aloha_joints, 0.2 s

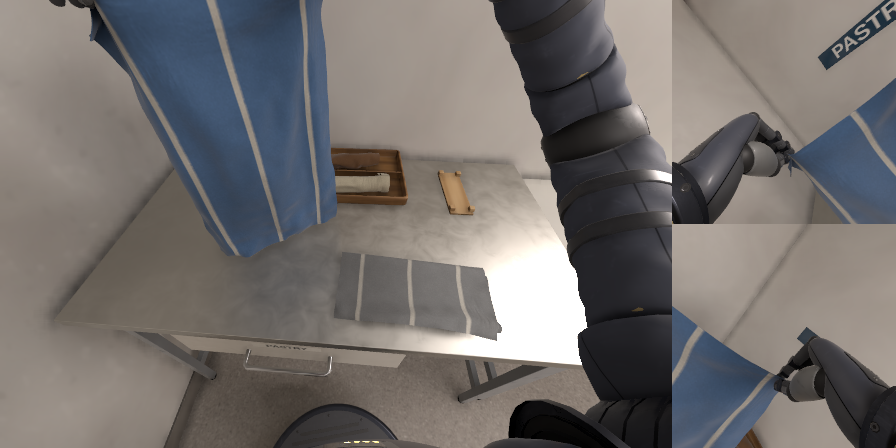R joints 94 27 -45 99 54 -78 35, 600 -53 1393, 53 27 -81, 72 36 59, 0, tips 14 38 125, 17 51 125, 6 45 62, -10 43 56, -22 41 51. L joints 98 36 -43 119 40 -114 55, 517 192 1393, 59 9 -80, -79 -13 -59, 0, tips 13 -47 122, 22 -51 126, 3 -48 125, -13 -47 121, -27 -49 109. Torso joints 729. Base. Head -8 49. Camera 127 -11 1438, 65 -10 -75, -15 -99 0
[1.718, 0.634, -0.757, 2.075, 0.700, -1.995, 0.952, 0.00, 0.013, -0.047, 0.122, 0.022, -0.051, 0.126, 0.003, -0.048, 0.125, -0.013, -0.047, 0.121, -0.027, -0.049, 0.109, 1.644, 0.478, -0.790, 1.724, 0.935, -1.356, 0.609, 0.00, 0.014, 0.038, 0.125, 0.017, 0.051, 0.125, 0.006, 0.045, 0.062, -0.010, 0.043, 0.056, -0.022, 0.041, 0.051, 0.729, 0.000, 0.000, 0.000, -0.148, 0.851]

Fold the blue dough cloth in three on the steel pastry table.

[1.726, 0.658, -0.758, 2.085, 0.713, -2.001, 0.957, 0.00, 0.018, -0.071, 0.110, 0.019, -0.033, 0.118, 0.004, -0.042, 0.121, -0.013, -0.048, 0.121, -0.027, -0.049, 0.109, 1.649, 0.454, -0.797, 1.708, 0.930, -1.351, 0.610, 0.00, 0.019, 0.073, 0.109, 0.023, 0.019, 0.109, 0.007, 0.044, 0.063, -0.011, 0.042, 0.057, -0.021, 0.041, 0.052, 0.728, 0.000, 0.000, -0.009, -0.147, 0.851]
